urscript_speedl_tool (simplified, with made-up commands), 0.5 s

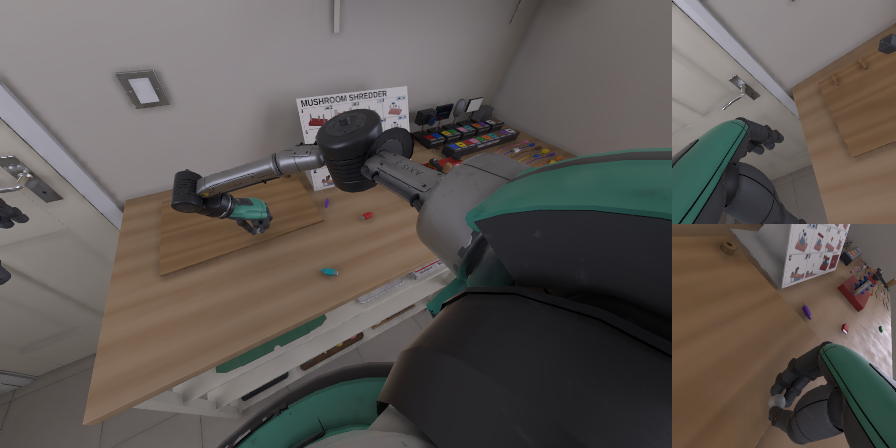R -212 479 416, -1 100 0, 75 1 66, 6, tips 15 36 124, 24 59 125, 6 55 125, -9 40 58, -21 39 53. L -435 246 182, 0 100 0, 60 0 -80, 96, tips 15 12 123, 21 -106 124, 4 -106 125, -13 -107 122, -28 -104 102. Base. Head -37 46. Camera 526, 2 74 67, 100 -2 0

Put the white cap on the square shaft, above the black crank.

right: speedl(in_tool([-0.058, 0.196, -0.072, -0.02, 0.00, 0.16]), a=5)
right: rq_move(255)
right: set_thumb([0.000, 0.000, 0.000])
right: set_index([0.000, 0.000, 0.000])
right: set_middle([0.000, 0.000, 0.000])
right: set_ring([-0.002, 0.003, -0.003])
right: set_little([0.000, 0.002, -0.002])
left: speedl(in_tool([0.000, 0.000, 0.000, 0.00, 0.00, 0.00]), a=5)
left: rq_move(0)
left: set_thumb([0.000, 0.000, 0.000])
left: set_index([0.000, 0.000, 0.000])
left: set_middle([0.000, 0.000, 0.000])
left: set_ring([0.000, 0.000, 0.000])
left: set_little([0.000, 0.000, 0.000])
set_base([0.000, 0.000, 0.000])
set_head([0.00, 0.00])
